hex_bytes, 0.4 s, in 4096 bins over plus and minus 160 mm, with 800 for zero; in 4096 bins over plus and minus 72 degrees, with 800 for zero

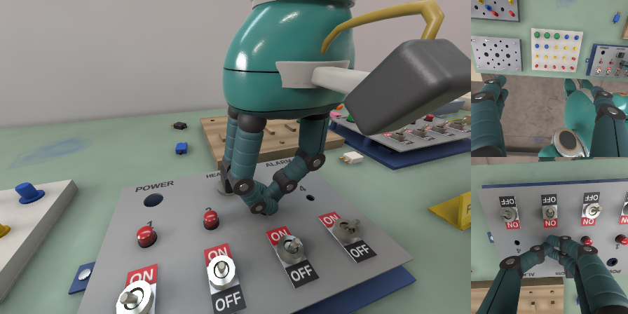R 35 128 127, -1 100 1, -95 -1 -30, 0, tips 0 -4 143, 12 4 145, -12 3 145. L -360 -205 4, 0 100 0, 95 0 30, 126, tips 0 75 145, 12 -74 147, -12 -74 147. Base. Head -18 33. Camera 185, 0 54 84, 100 0 0

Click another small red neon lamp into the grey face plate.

7F380766C801800807FFF800800800800800800800800800800800800800800800000800800800800800800800800800800800800800800
